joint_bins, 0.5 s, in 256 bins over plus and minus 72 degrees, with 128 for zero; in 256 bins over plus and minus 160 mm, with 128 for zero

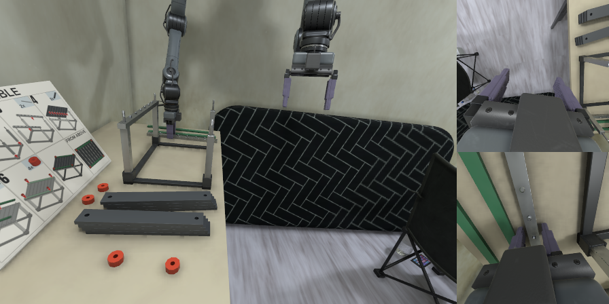R joints -24 20 -26 72 -8 -41 -71, 124 -256 15, 0 0 -100, 95 32 0, 36. L joints -17 4 7 114 -10 -86 6, 373 312 301, 20 10 -97, 1 -99 -10, 94. Torso joints 758. Base. Camera 960 284 381, -88 -25 -40, -32 94 12

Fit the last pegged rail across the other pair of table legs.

127 128 128 130 128 127 128 1 128 128 128 128 128 128 128 255 128 128 128 128
